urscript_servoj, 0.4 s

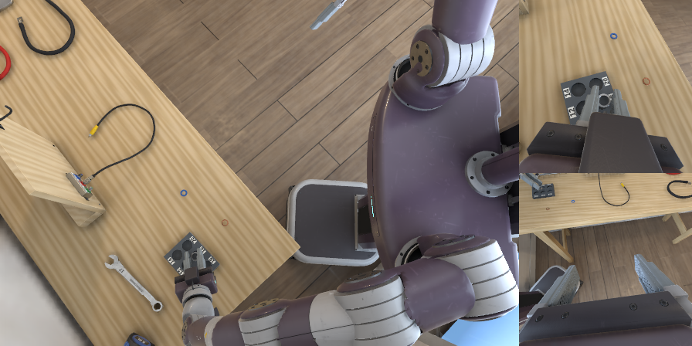R joints 70 31 8 125 64 48 7, 300 -409 306, 59 34 -73, 65 -74 17, 94. L joints 20 82 23 49 -113 -53 35, 545 192 54, 25 -69 -68, -94 -34 0, 23. Torso joints 909. Camera 380 175 995, 0 -24 -97, -100 -6 1
servoj([1.2245, 0.5398, 0.1319, 2.1891, 1.1242, 0.8386, 0.1180]) # right
rq_move(0) # right
servoj([0.3538, 1.4265, 0.3928, 0.8524, -1.9691, -0.9256, 0.6054]) # left
rq_move(192) # left
set_torso([0.909])

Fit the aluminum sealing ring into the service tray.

servoj([1.2237, 0.5403, 0.1319, 2.1886, 1.1247, 0.8384, 0.1184]) # right
servoj([0.3532, 1.4276, 0.3988, 0.8514, -1.9547, -0.9206, 0.5933]) # left
rq_move(197) # left
